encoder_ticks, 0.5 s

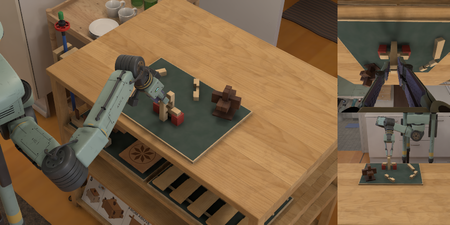R joints 98 104 -67 123 102 -71 22, 658 -175 123, 52 8 -85, -17 99 -1, 19. Torso joints 591. Base. Camera -163 -1250 1380, 44 56 -70, 79 -61 1
3158,3228,1289,3452,3211,1236,2300,19,591,0,0,2048

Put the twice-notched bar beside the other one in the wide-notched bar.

3148,3228,1281,3448,3201,1240,2304,10,591,0,0,2048
